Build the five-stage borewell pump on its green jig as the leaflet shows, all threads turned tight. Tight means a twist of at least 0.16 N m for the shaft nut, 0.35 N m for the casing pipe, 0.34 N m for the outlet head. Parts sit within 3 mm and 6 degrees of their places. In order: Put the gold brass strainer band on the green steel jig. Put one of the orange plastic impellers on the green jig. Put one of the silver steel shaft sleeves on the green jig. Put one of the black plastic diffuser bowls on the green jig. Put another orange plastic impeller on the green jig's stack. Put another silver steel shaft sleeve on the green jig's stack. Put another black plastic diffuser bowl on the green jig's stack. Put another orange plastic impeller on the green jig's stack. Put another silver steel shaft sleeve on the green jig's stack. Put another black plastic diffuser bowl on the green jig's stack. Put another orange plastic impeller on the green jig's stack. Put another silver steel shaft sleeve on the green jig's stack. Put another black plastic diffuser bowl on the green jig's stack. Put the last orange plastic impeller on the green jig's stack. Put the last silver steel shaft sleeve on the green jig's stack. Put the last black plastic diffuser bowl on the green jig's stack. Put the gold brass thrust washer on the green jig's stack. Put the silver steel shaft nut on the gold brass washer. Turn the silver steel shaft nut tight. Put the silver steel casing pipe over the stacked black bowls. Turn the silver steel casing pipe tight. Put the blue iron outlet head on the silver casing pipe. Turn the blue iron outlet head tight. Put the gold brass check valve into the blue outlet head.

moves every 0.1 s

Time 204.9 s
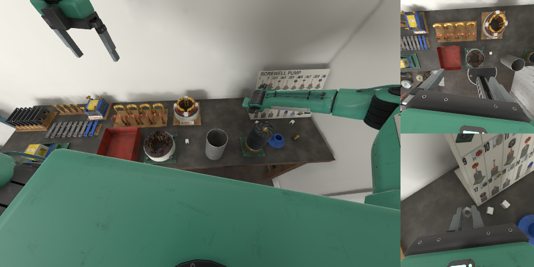C560 R578658385518586549594500466021e625565304 L424559351500600501598500482110e360504282

R501463459500489500500e532472475
R502463459500490500500e530474474
R502463458499490500500
R501461459499489500500
R501464458499489500500
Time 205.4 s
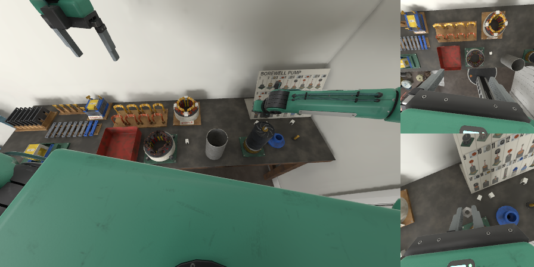C560 R578638364508586551599500485021e640550289 L424559351500600501598500482110e361503282

R501462458500489500500
R501463458500490501500
R501466458499490501500
R501474458499490500500
R501488461500491500500
